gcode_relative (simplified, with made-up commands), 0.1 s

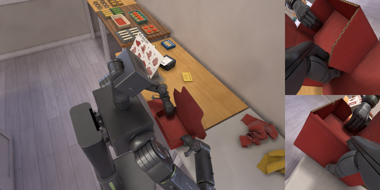R 385 -116 842, 0 7 -100, 10 99 7, 3, tips 12 34 104, 14 50 104, 3 50 105, -10 51 102, -23 52 92. L 423 128 841, 12 -1 -99, 5 100 -1, 0, tips 13 -33 104, 17 -42 104, 3 -43 105, -10 -44 102, -22 -45 91. Base. Camera -66 -405 1884, 30 57 -77, 89 -46 1

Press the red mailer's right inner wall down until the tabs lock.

T1 G91 G1 X1.3 Y0.0 Z0.1 A0.0 B0.0 C1.3 S0.0
T2 G91 G1 X-3.3 Y0.7 Z0.0 A0.1 B0.1 C1.3 S0.0
